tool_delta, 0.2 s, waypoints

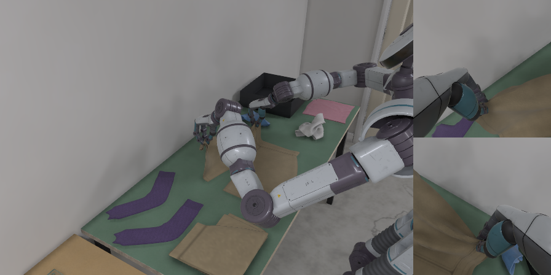R 238 959 1707, -8 99 7, -79 -11 61, 0, tips 22 43 154, 30 63 155, 7 63 155. L -28 885 1425, -10 99 7, 79 12 -60, 0, tips 23 -44 154, 30 -62 155, 5 -56 152. Base. Camera 1905, -1 52 85, 100 2 0

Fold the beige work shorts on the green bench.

R499482495495499500500t504540482i499473487m500488493 L500530489504501500500t503462484i498524488m502506496 B500500500
